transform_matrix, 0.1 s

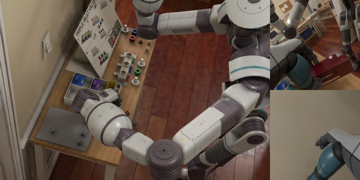R 721 -100 657, 69 72 -9, 72 -69 7, 119, tips 21 -14 152, 30 130 154, 6 130 155. L 579 163 137, -14 -16 -98, 53 82 -21, 42, tips 22 -24 153, 34 -87 155, 9 -87 154. Camera 574 1358 1775, -5 -63 -78, -99 -8 12
right matrix: 0.008 0.724 0.690 0.721 0.114 -0.686 0.719 -0.100 0.993 0.073 -0.088 0.657; gripper: 0.119; thumb: 0.021 -0.014 0.152; index: 0.030 0.130 0.154; middle: 0.006 0.130 0.155
left matrix: -0.838 0.528 -0.135 0.579 0.545 0.823 -0.160 0.163 0.026 -0.208 -0.978 0.137; gripper: 0.042; thumb: 0.022 -0.024 0.153; index: 0.034 -0.087 0.155; middle: 0.009 -0.087 0.154

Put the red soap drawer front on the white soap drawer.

right matrix: 0.008 0.723 0.691 0.721 0.114 -0.687 0.718 -0.100 0.993 0.073 -0.088 0.657
left matrix: -0.956 0.282 -0.079 0.574 0.292 0.936 -0.195 0.142 0.019 -0.210 -0.978 0.145; gripper: 0.028; thumb: 0.024 -0.048 0.148; index: 0.033 -0.075 0.152; middle: 0.008 -0.077 0.151
